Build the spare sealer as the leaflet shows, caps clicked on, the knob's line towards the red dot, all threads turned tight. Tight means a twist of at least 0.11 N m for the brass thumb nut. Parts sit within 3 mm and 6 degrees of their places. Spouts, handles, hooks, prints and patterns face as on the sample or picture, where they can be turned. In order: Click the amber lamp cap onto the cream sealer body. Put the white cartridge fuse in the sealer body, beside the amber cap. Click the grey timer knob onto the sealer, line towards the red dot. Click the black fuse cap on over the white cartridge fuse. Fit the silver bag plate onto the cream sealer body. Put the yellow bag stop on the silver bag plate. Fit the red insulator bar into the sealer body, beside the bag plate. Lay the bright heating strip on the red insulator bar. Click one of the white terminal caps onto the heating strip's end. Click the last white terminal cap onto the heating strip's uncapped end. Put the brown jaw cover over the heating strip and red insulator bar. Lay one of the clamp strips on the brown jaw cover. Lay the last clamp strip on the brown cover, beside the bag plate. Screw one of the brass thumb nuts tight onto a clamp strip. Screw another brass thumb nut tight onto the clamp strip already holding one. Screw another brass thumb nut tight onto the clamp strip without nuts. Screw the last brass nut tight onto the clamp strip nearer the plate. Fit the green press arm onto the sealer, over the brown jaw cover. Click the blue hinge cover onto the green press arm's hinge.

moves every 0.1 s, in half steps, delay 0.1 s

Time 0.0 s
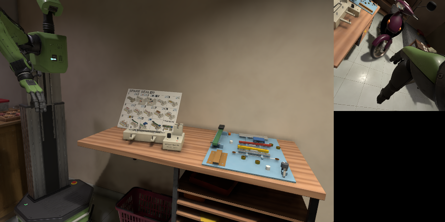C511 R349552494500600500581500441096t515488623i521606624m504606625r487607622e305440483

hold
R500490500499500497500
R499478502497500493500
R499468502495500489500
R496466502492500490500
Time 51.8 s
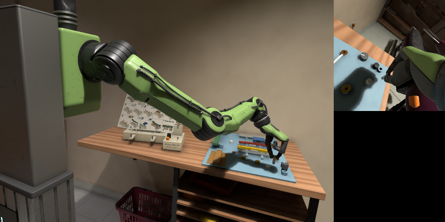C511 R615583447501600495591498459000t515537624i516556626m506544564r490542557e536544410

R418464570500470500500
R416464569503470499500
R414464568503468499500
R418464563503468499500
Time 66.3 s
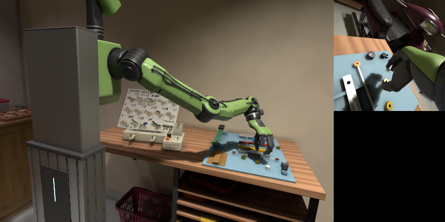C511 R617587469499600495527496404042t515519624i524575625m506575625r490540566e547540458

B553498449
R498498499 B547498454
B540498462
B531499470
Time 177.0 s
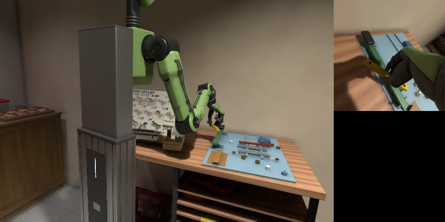C511 R573577539487599504596512526012t515533624i523561625m506560625r490543556e527560471

R450470508500462488500
R449464505500462488500
R450460500499464487500
R453460498498468489500
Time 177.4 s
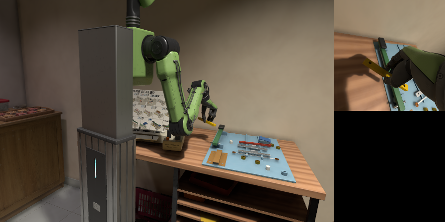C511 R564570540495600501586504551012t515533624i523560625m506560625r490543556e520562471

R462464496499474490500
R475474498500482493500
R487488498
hold
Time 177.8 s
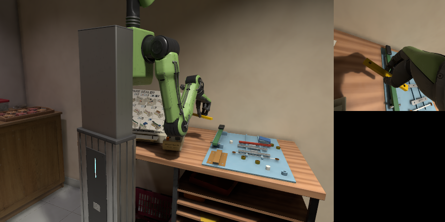C511 R556563540502600501575498567012t515533624i523560625m506560625r490543556e515563472

hold
hold
B496500498
B483500491
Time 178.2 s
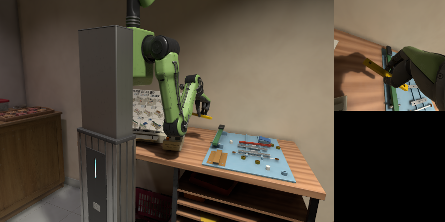C511 R556563540502600500574498567012t515533624i523560625m506560625r490543556e515563472

B467501482
R496496492 B456501476
B455501476
R498498496 B465500482
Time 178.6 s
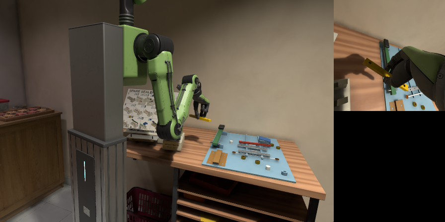C511 R550563523502600500578498563012t515533624i523560625m506560625r490543556e507563461

B483500491
B493500504
B491500516
B482499530
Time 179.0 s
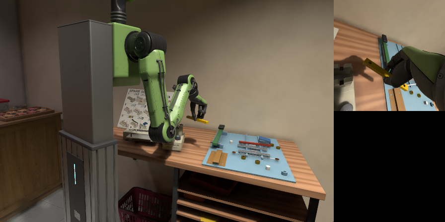C511 R546563516502600500579498562012t515533624i523560625m506560625r490543556e501563451

R492496495t499507498 B473499543
B465498555
B459498564
B454497571
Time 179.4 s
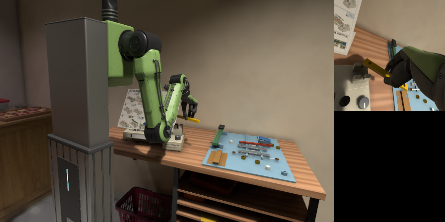C511 R532563520502600501570498572012t515533624i523560625m506560625r490543556e496563450

R502500501500498500500 B451497576
B448496580
B448496581
B449496579
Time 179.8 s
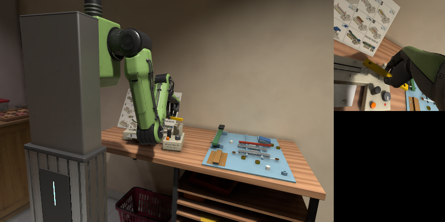C511 R508563521502600501552498586012t515533624i523560625m506560625r490543556e488563446

B452496574
R502500501 B455497568
B460497560
R500500500500500500500 B467498551
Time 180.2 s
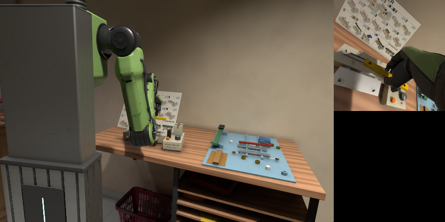C511 R485563518502600501532498595012t515533624i523560625m506560625r490543556e481563440

B474498540
B482499526
B491499513
R502500501
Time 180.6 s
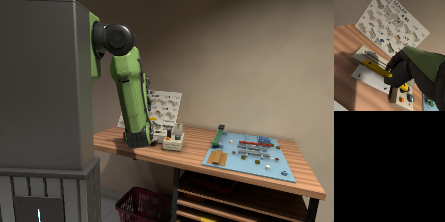C511 R474563514502600502522498597012t515533624i523560625m506560625r490543556e478563436

hold
hold
hold
hold
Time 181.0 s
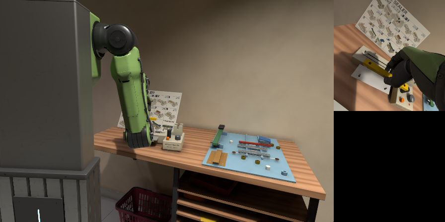C511 R474563514502600502522498597012t515533624i523560625m506560625r490543556e478563435

R499514502500498500500 B500500500
R498532506
R498546506500496500500
R497552505502496501500
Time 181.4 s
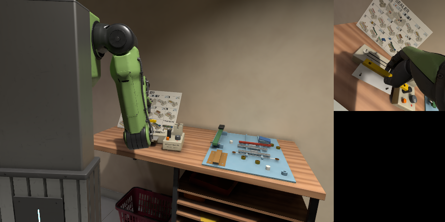C511 R474567515502600501521498598012t515533624i523560625m506560625r490543556e478563433

R498554503503496499500
R498554503502496501500
R498548503
R499542502502498501500
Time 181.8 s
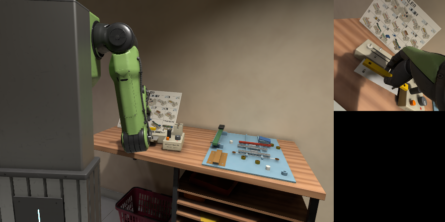C511 R473578515502600502518497598012t515533624i523560625m506560625r490543556e477564426

R500532500
R498524499
hold
R500504500
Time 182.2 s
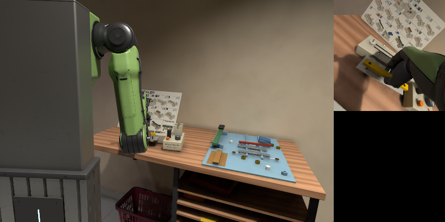C511 R473584516501600503517497598012t515533624i523560625m506560625r490543556e476563422

hold
R500500500t501507498m500495497
hold
hold
R499502502
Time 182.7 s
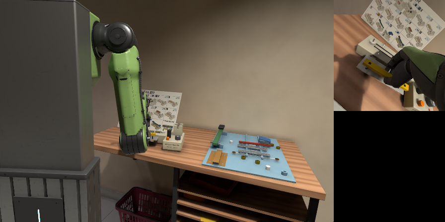C511 R473585516501600503517497598012t515533624i523560625m506559624r490543556e476563422

R499506502
R500512500
R500514500499500502500
R500514500
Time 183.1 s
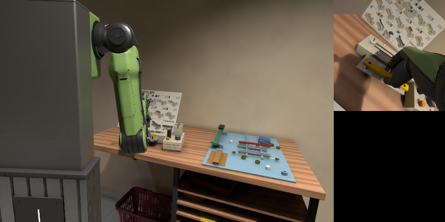C511 R473586516501600503517497598012t515532624i523560625m506559624r490543556e476563421

R500512500
R500512500
R500508500
hold
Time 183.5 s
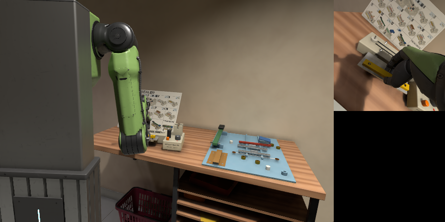C511 R473589516500600503518497598012t515532624i523560625m506559624r490543556e476563421

hold
hold
Rt500504499i500498499m500498499
Rt501500500i500499500m500499500
Rt500498500i500502500m500501500
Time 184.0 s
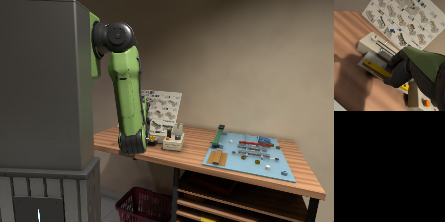C511 R473589516500600503518497598013t515532624i523560625m506560624r490543556e476563420

Rt500497500i500503500m500503500
Ri500503500
Ri500503500m500502500
Rm500502500r500498504
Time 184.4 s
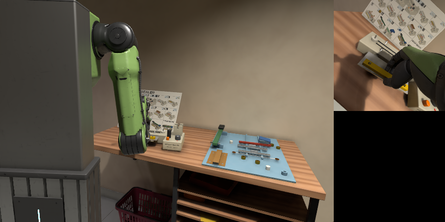C511 R473589516500600503518497598019t515529624i523563625m506562624r490543556e476563420

Rr500497506
Rt500499500i500501500m500502500r500497507
Rm500502501r500499506
Rm500501501
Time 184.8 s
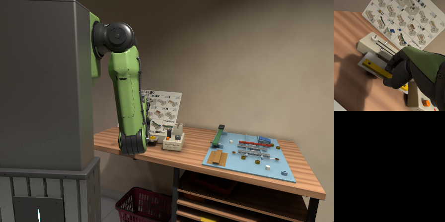C511 R473589516500600503518497598021t515529624i523565625m506564624r490540563e476563420

hold
Rr500500501
R501486498t500498500i500502500m500502500
R503462499499500497500
R519450482496504495500
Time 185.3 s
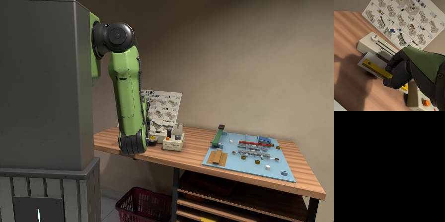C511 R473588516501600503518497598023t515528624i523565625m506566625r490540566e476563421

R545458453489510491500
R569474428485516486500
R579484420483518482500
R585494422484520480500
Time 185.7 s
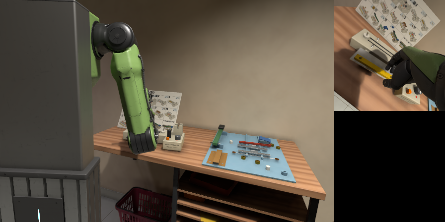C511 R481580507507600497524502597026t515526624i523567625m506567625r490540566e486561419

R588502428489520481500
R592514436492518480500
R597526447493514481500
R601536456497510483500
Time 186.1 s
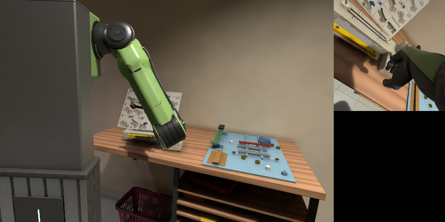C511 R500580491519597486537506593026t515526624i523567625m506567625r490540566e509548408

R602542462502506487500
R602546469503500492500
R605548475502496497500
R608540489503492499500
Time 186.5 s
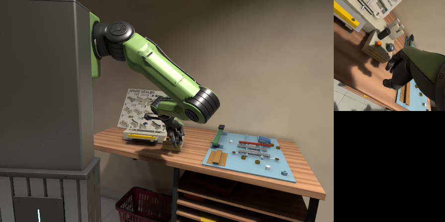C511 R521589483527595485542502591026t515526624i523567625m506567625r490540566e531523404

R609524509503492499500
R602502531503494495500
R592476549504498486500
R590462552504502479500
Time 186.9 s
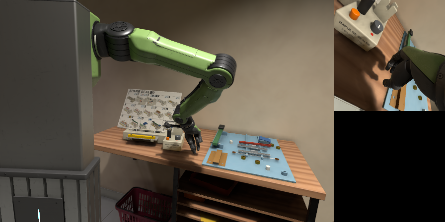C511 R543594484529595488537501593026t515526624i523567625m506567625r490540566e545499416

R595458545504504476500
R604468535502502479500
R610482529499498487500
R612494526497494498500
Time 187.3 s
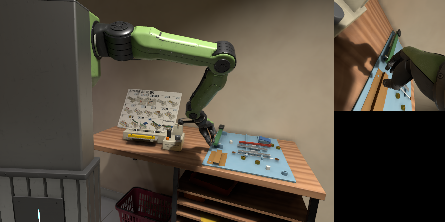C511 R564587493543590489538493592026t515526624i523567625m506567625r490540566e548489429

R607496527495488508500
R593490530493486517500
R577482529492484523500
R562468526492484526500
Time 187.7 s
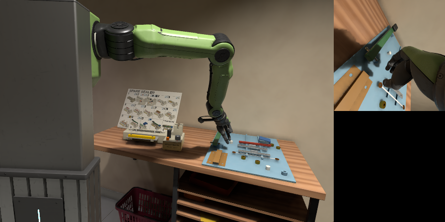C511 R586586499539591489531498595026t515526624i523567625m506567625r490540566e548481441

R551456521494482527500
R539442516497482529500
R531430508501480532500
R523422498505478529500
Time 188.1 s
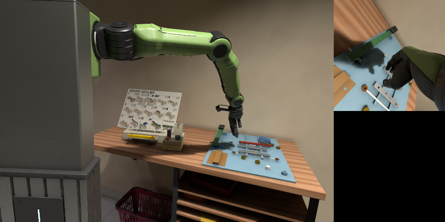C511 R596577503522597489519507598026t515526624i523567625m506567625r490540566e547478447

R516420487509478527500
R508426481511478524500
R502440479510482518500
R498460484507488512500
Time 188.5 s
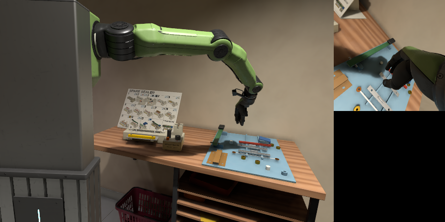C511 R600561502504600497502503600026t515526624i523567625m506567625r490540566e548478444

R498482492503494507500
hold
hold
hold
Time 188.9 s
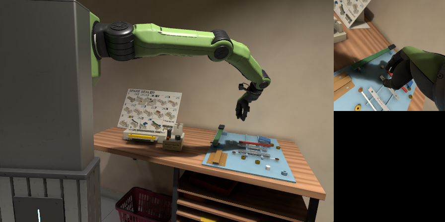C511 R599556500499600500497500600026t515526624i523567625m506567625r490540566e548478443

R500502500
R500512500e500514500
R500528500e500530500
R500544500e500544500
R502554501e501548498
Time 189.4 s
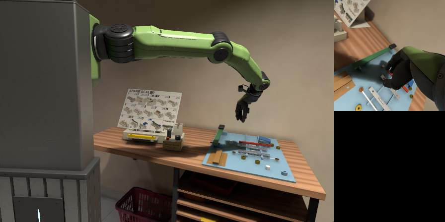C511 R599559500499600500497500600026t515526624i523567625m506567625r490540566e548481443

R500560500e501550496
R499554502e499548497
R501550503e500546500
R503546502e500546500
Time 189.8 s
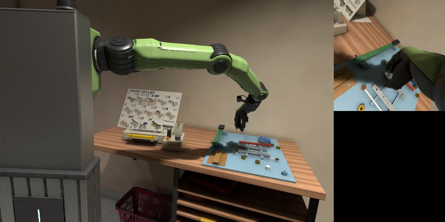C511 R599571500499600500497500600026t515526624i523567625m506567625r490540566e548491442

R502546501e500546500
R502546501e500546500
R502544501e500546500
R502538501e499544502
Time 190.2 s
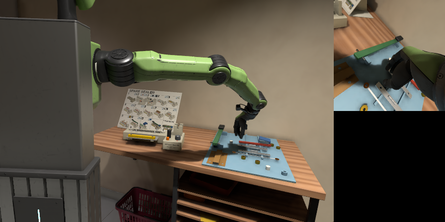C511 R599580500499600500497500600026t515526624i523567625m506567625r490540566e548501442

R502524501e499532502
hold
hold
hold
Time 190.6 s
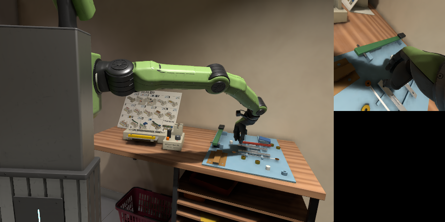C511 R600586500499600500497500600026t515526624i523567625m506567625r490540566e548508443

hold
hold
B501500498
B508500487
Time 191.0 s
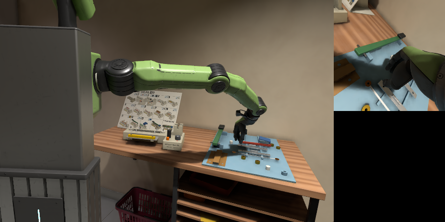C511 R600586500499600500497500600026t515526624i523567625m506567625r490540566e548508443

B520499469
R500502500 B532499451
R502504501 B540498440
R502502501 B543498436
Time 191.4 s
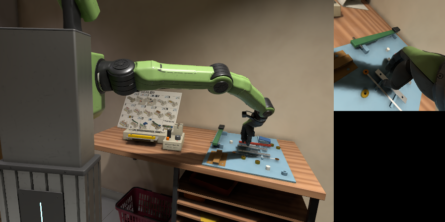C511 R608586490499600500506500600026t515526624i523567625m506567625r490540566e550508440

R501500498 B542498436
B536498446
B526499460
R499500502 B513500480
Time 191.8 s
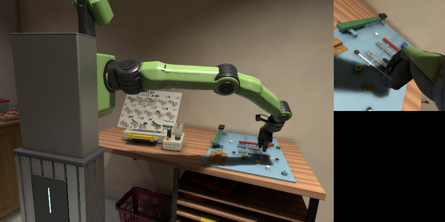C511 R620586473499600500524500597026t515526624i523567625m506567625r490540566e554508433

B508500495
R496496502 B515500501
B530500502
B544500502
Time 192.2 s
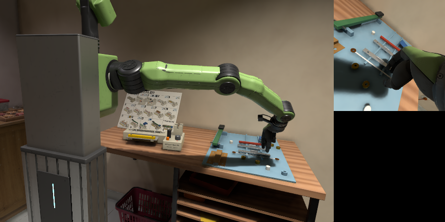C511 R622585474499600501525500597026t515526624i523567625m506567625r490540566e556508434

B554500501
B561500501
B563500501
B562500501
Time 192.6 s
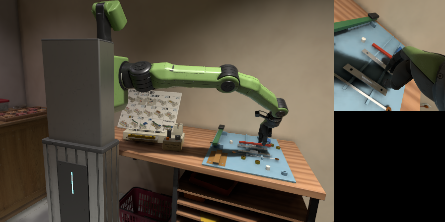C511 R629586498499600500525500597026t515526624i523567625m506567625r490540566e562508455

B557500501
B548500501
B535500501
B521500500
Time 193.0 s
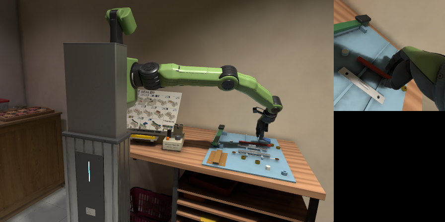C511 R636586520499600500525501597026t515526624i523567625m506567625r490540566e570508478

hold
hold
hold
hold
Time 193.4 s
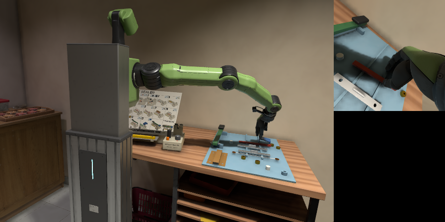C511 R637586523499600500525500597026t515526624i523567625m506567625r490540566e571508483

hold
hold
hold
R489514505501502503500
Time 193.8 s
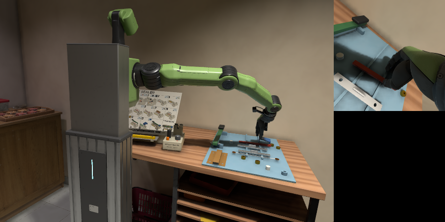C511 R637586523499600500525500597026t515526624i523567625m506567625r490540566e571508483

R480530513501504503500
R477542513500504500500
R481544511499504497500
R488538504499504494500
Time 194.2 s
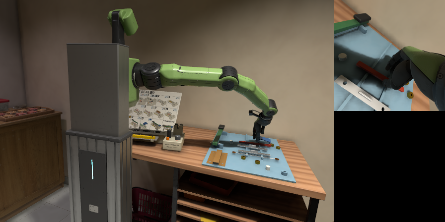C511 R633592525498600500527500596026t515526624i523567625m506567625r490540566e571508482

R494528501498502492500
hold
R499504502
hold
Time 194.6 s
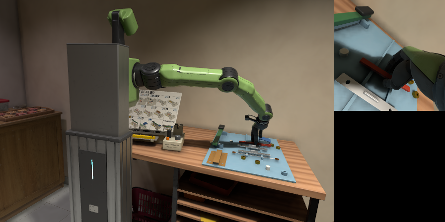C511 R632597525502600499528500596026t515526624i523567625m506567625r490540566e571510480

hold
Rt500505500i500496500m500495500
hold
Ri500496500m500495500
Rt500504500i500496500m500495500
Ri500496500m500495500
